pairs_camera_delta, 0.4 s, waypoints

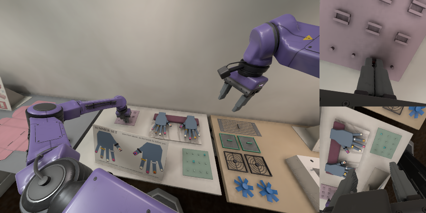R 266 -18 407, 0 69 72, 37 67 -64, 60. L -257 112 833, 0 69 73, 100 0 0, 6. Base. Camera 707, 0 -69 -73

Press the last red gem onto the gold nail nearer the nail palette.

R: position x=+0 y=+0 z=+0 | L: position x=+0 y=-10 z=-12 grip=-1 | base forward=+0 left=+0 turn_left=+0.0
